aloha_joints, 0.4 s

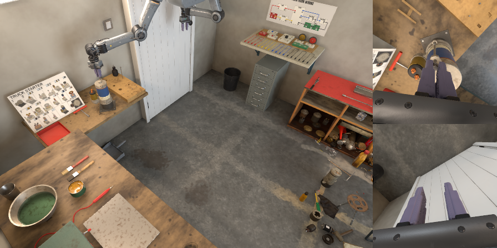R joints -30 8 -8 126 32 -95 -1, 250 -265 317, 0 0 -100, 34 94 0, 35. L joints 11 23 64 61 2 -87 49, 254 730 276, -1 -1 -100, -90 -44 1, 9. Torso joints 770. Base. Camera -1212 1425 1266, 45 -53 -72, -76 -65 1
[0.190, 0.400, 1.110, 1.066, 0.027, -1.515, 0.852, 0.09, -0.530, 0.139, -0.136, 2.197, 0.559, -1.663, -0.021, 0.37, 0.770, 0.000, 0.000, 0.000]

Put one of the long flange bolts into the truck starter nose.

[0.193, 0.403, 1.110, 1.035, 0.028, -1.486, 0.851, 0.00, -0.530, 0.140, -0.137, 2.197, 0.559, -1.663, -0.020, 0.37, 0.770, 0.000, 0.000, 0.000]
